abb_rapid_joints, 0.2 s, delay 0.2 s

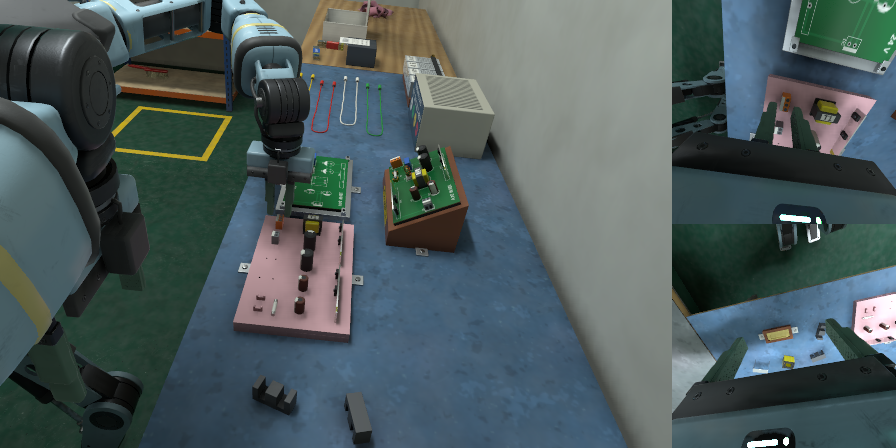R joints 126 47 -69 137 -67 104 -86, 317 -181 221, 0 0 -100, 0 100 0, 110. L joints 133 61 -118 126 -92 74 152, 404 278 44, -1 -1 -100, 100 -2 -1, 21. Torso joints 392. Base. Camera 498 -446 545, 2 81 -59, 99 5 9
T_ROB_R: MoveAbsJ [125.6,47.4,-69.2,137.4,-66.6,103.6,-86.2], vmax, fine, tool0;
T_ROB_R: g_MoveTo 110.0;
T_ROB_L: MoveAbsJ [133.3,61.3,-117.8,126.3,-92.1,73.9,152.4], vmax, fine, tool0;
T_ROB_L: g_MoveTo 21.2;
Set_torso [391.5];
Set_base [0.0,0.0,0.0];

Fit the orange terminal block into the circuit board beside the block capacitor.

T_ROB_L: MoveAbsJ [132.1,60.8,-118.2,126.1,-93.4,73.2,153.3], vmax, fine, tool0;
Set_base [-0.1,0.2,0.0];
